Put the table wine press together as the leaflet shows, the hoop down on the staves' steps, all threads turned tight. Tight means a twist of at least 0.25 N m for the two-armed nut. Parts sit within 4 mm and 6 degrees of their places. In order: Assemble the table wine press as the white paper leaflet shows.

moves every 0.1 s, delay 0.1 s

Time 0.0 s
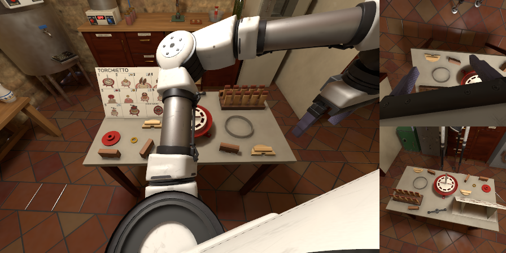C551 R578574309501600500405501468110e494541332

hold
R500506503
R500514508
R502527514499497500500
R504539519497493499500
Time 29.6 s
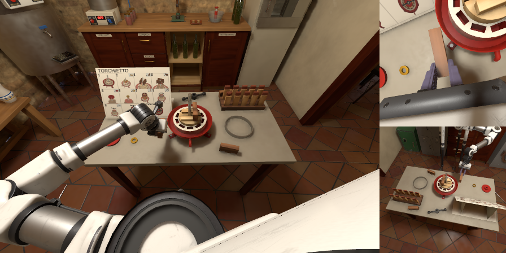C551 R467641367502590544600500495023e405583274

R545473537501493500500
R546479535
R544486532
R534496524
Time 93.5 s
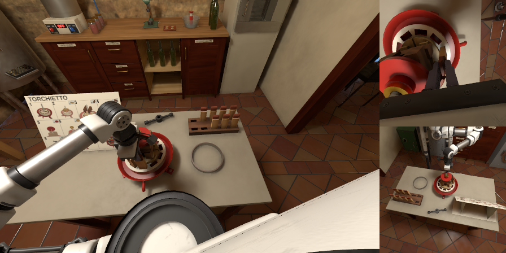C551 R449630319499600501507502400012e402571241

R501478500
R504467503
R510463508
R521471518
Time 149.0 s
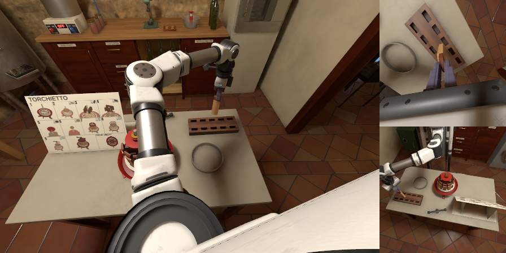C551 R529621395500600501544499590008e460557332

R437498484499533500500e448503475
R437498484499533500500
R437498483499533500500
R438498482500532500500
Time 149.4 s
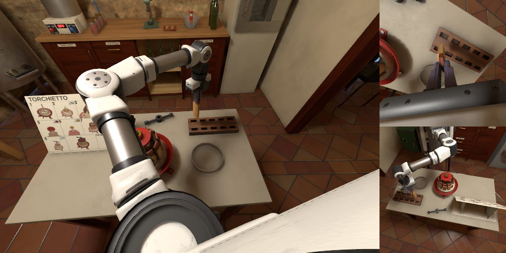C551 R502620388500600501581499559008e438558320

R439499482500532500500
R439499482500531500500
R440499480499530500500
R441498479500528500500
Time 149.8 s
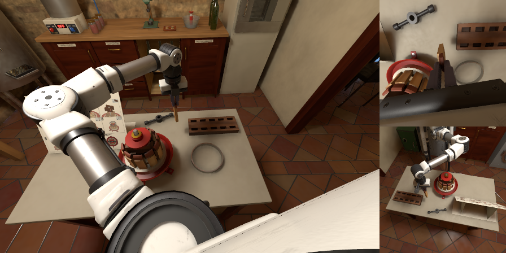C551 R476619381500600502599499516008e422559304

R441499478500526500500
R442499476500522500500
R443499474500517500500
R444499471500510500500e481505457
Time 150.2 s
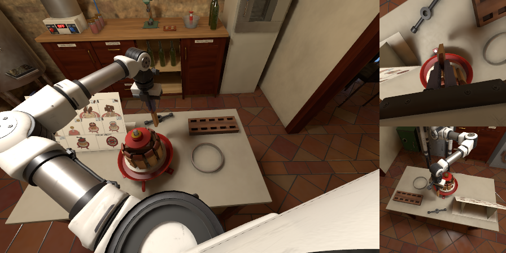C551 R450619371501600502598500481008e411561285

R446499467e483506455
R453500462
R462500458
R480502456
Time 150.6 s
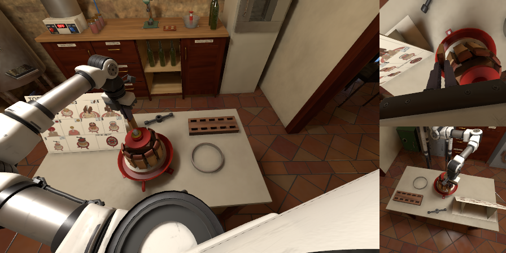C551 R431618359501600503597500475008e406563270

R497504459
R508507470499500500500
R512507483
R509505493
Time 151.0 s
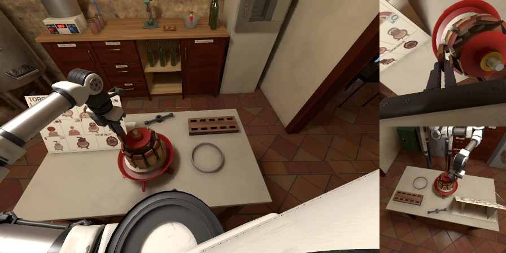C550 R427620342500600503597500475008e403563254

R503502498
hold
hold
R501504500
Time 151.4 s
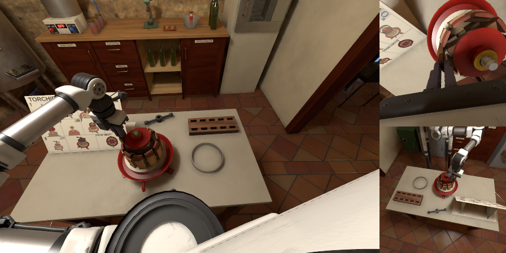C551 R429621340500600502597500475008e403563253

R502509500500499500500
R502514500
R501516501
R500515501
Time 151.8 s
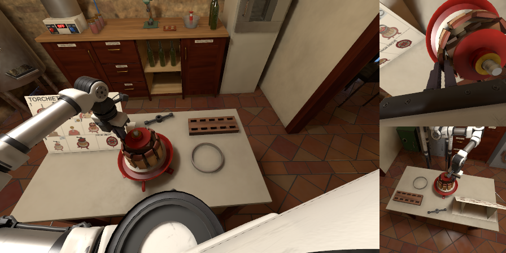C551 R429626340500600502597500476008e403566253

R500512500
R500506500
R500502500
hold
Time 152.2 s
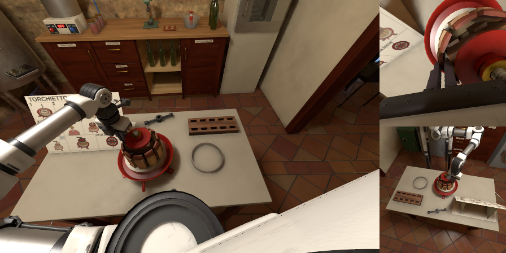C551 R429630341500600502597500476008e402567253

hold
R500501500500500500510
R500501500500500500504
hold
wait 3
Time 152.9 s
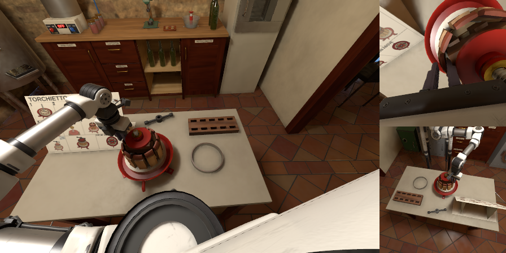C551 R429630341501600502597500476012e403567253

hold
hold
R500489500
R501477501
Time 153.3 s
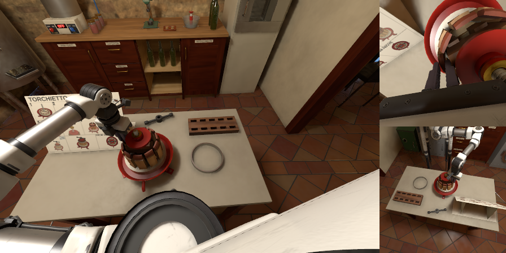C551 R429628340501600502597500476012e403566253

R505462504
R512453508500499500500
R523456511500496500500
R535467512500492500520
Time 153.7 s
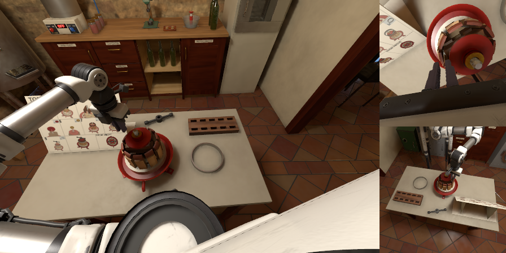C551 R433613343500600502597500477012e404560255

R547486511500488500500
R554504508499485500500
R556519503499483500500e507497532
R555528499500482500500
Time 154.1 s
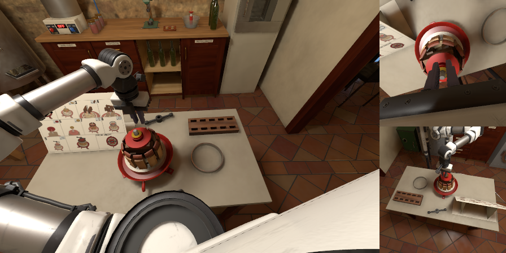C551 R456611346500600501600500499029e408552270

R552535495500481500500
R549539493500482500500
R547541491500483500500
R545543489500484500500
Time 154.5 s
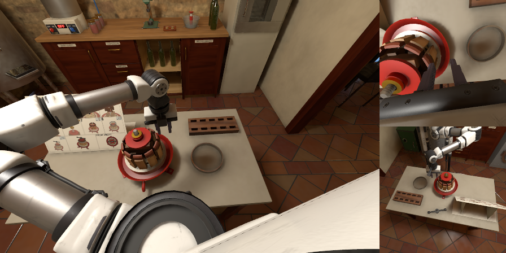C551 R475625344499600501597500522032e411553280

R542545487500488500500
R539546486500493500500
R535545485500496499500e514526532
R531543486e514528529
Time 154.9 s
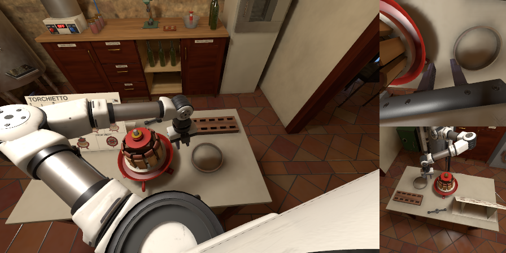C551 R495647338499600500593500537032e418562299

R521535490e511523521
R512524494e508516513
R504512497e502509504
hold
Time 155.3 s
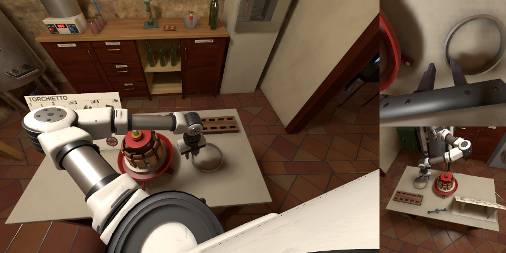C551 R501657334500600500593500538032e421568305

R500500500
hold
R501501500
R502507499500501501500
R504515499
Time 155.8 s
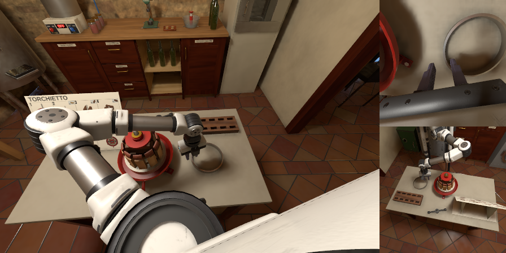C551 R502659334500600500593500537032e422570306

R504525499
R503530499500500500467
R501526499
R500518500
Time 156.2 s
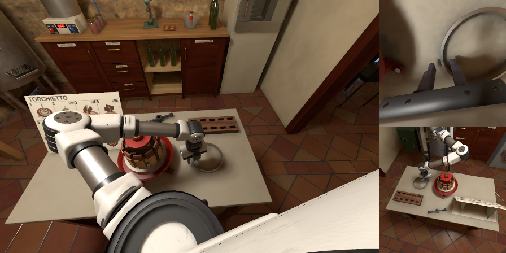C551 R503670334499600500593501537032e424576309

R500509500
R500503500
hold
hold
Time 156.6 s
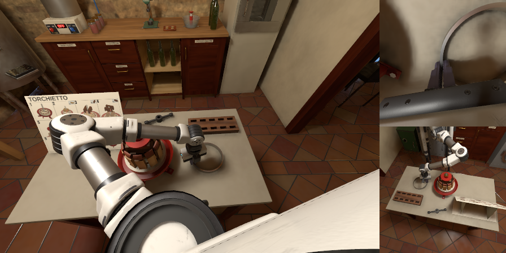C551 R503672334500600500593500537005e424578309

hold
hold
R497489500
R492477499
R484461498
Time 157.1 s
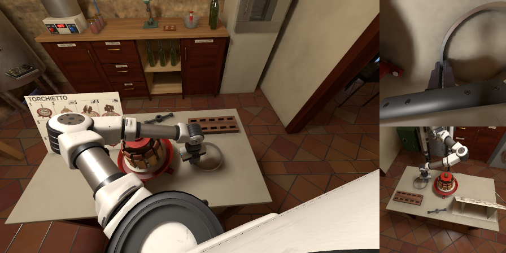C551 R501668334499600500593501537005e423575307

R475448496
R470442497
R468441498
R467442499500500498500
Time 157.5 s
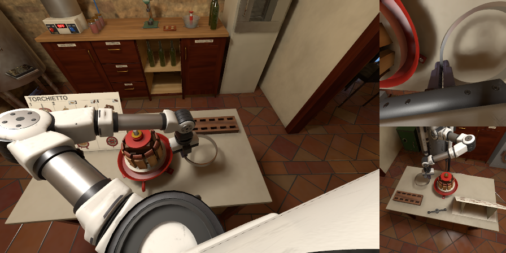C551 R491648333499600500593501537005e416562296

R467442500
R465442500e489479451
R463444501501500499500
R460447501e489501456
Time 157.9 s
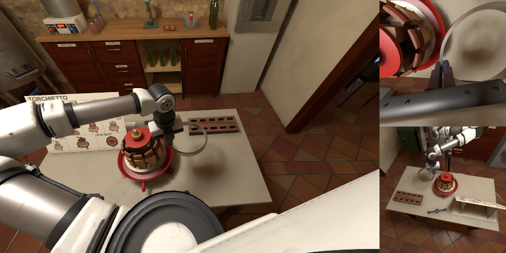C551 R474621332500600501593500536005e410548271

R455451500e489510461
R448460499
R442472498
R439490496501500499500
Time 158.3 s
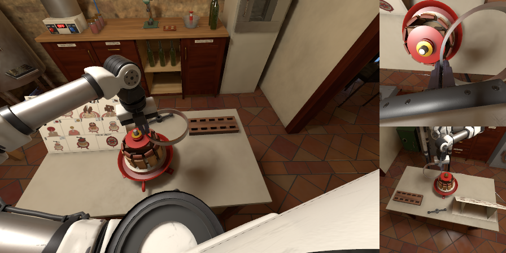C551 R456605332500600501593500536005e407550258

R440509494e496514464
R449529493e496518470
R462541495e496521480
R479539497501500499500
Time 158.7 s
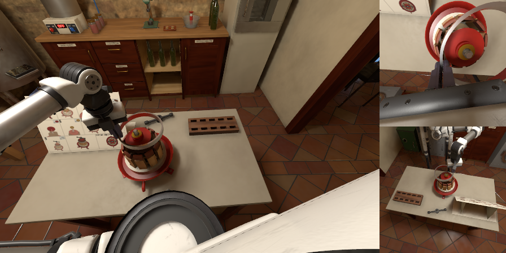C551 R433612330500600501593500536005e405555244

R491528499
R498514500
hold
hold
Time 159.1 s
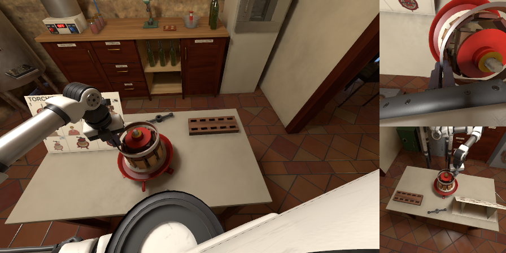C551 R429622329500600502593500536005e404561242

R501499500500500498500
hold
hold
R500503501502500499500
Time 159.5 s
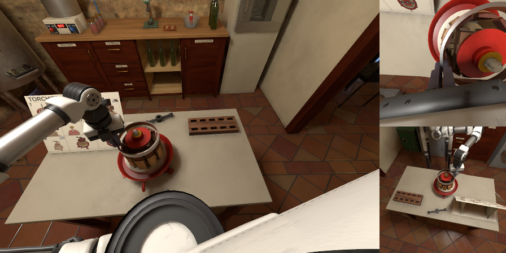C551 R429622329501600501593499536005e404561242

R500507501503500498500
R500509501502500499500
R501507500
R501503500499500502500
